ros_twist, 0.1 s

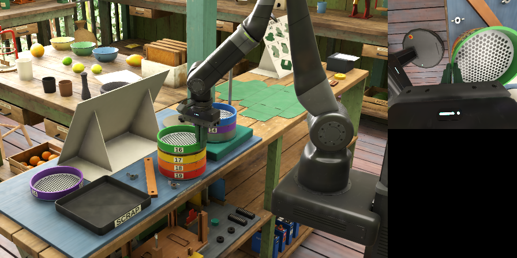R 426 93 132, 0 0 -100, 100 -7 0, 4. Camera -261 1218 796, 49 -77 -42, -84 -54 0

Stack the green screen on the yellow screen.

twist: {linear: {x: 0.001, y: 0.002, z: -0.020}, angular: {x: 0.00, y: 0.00, z: 0.00}}
gripper: {position: 0.000}
